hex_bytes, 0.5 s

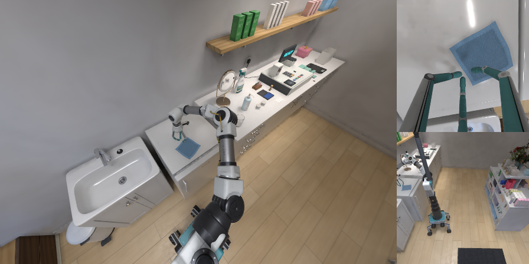R -153 931 604, 0 100 0, -10 0 -100, 20, tips 0 -9 200, 27 16 200, -8 4 200. Base. Head -47 54. Camera 1848, 0 81 59, 100 0 0

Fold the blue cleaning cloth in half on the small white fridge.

7B87CF9E1800800800E35800800800800800800800800800800800800800800
